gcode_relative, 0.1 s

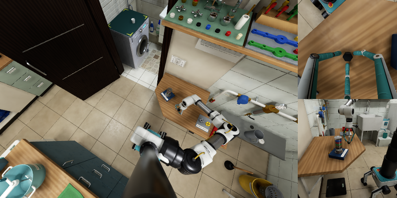R 471 -136 809, 0 0 -100, 92 40 0, 47, tips 0 -30 200, 26 15 199, -26 15 200. Base. Camera 27 19 1977, 31 18 -93, 48 -88 0

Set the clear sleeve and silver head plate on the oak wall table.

G91 G1 X4.0 Y7.0 Z18.2 A0.0 B0.0 C-0.3 S68.9
M100 (thumb) 0.0 -2.8 0.2
M100 (index) 2.5 1.5 0.0
M100 (middle) -2.1 1.5 0.1
